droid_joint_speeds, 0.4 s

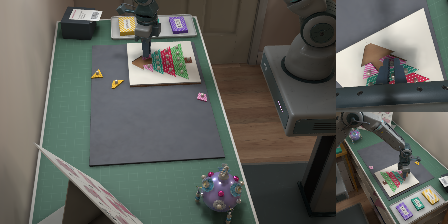R joints 14 40 -5 100 5 40 -3, 560 -161 41, -1 0 -100, -32 -95 0, 8. Torso joints 546. Camera 600 1119 924, -7 -74 -67, -100 7 3

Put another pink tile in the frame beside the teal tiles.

[0.02, 0.02, 0.00, 0.01, 0.00, -0.03, -0.02, 0.95, 0.000]
